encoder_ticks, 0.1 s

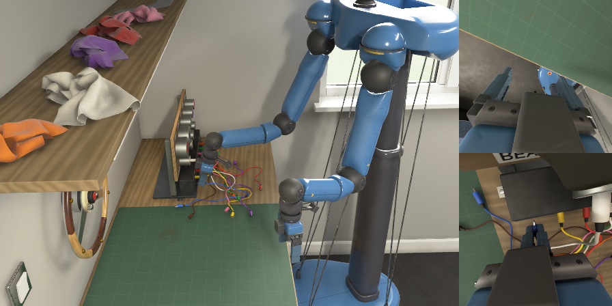R joints -6 19 75 -13 -81 20, 604 -213 906, 24 -20 -95, -26 -96 14, 11. L joints 25 9 105 0 -114 -25, 439 386 982, 0 0 -100, 0 -100 0, 94. Torso joints 801. Base. Camera 887 1444 1958, -21 -85 -48, -97 26 -3
1983,2267,2897,1900,1123,2276,11,2337,2148,3241,2048,755,1758,94,801,0,0,2048

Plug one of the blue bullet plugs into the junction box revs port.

1988,2282,2873,1901,1132,2273,0,2337,2148,3241,2048,755,1759,94,801,0,0,2048
